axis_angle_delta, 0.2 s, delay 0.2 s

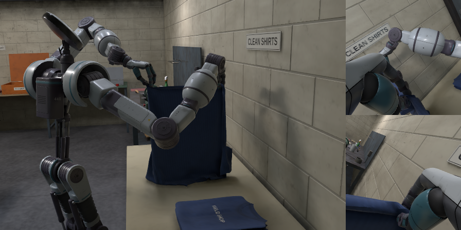R 568 -622 529, 45 14 -88, 84 26 47, 1, tips 22 48 151, 25 71 154, 6 68 154. L 293 -343 554, 15 -37 -92, -34 85 -40, 0, tips 23 -51 152, 34 -68 155, 6 -63 153. Base. Camera -1045 -1544 774, 77 60 -22, 61 -79 -3

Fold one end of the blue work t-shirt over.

right position: 4.4 4.4 -6.2; rotation: -0.38 0.85 0.35 1.4; gripper: 0.0; thumb: 0.4 2.9 -1.3; index: 0.4 -2.4 -1.0; middle: 0.1 -1.2 -0.6
left position: 4.6 4.7 -6.2; rotation: 0.39 0.18 0.90 4.0; thumb: 0.2 -3.0 -1.4; index: -0.5 2.3 -1.1; middle: 0.1 0.8 -0.4
base: 0.0 0.0 0.0
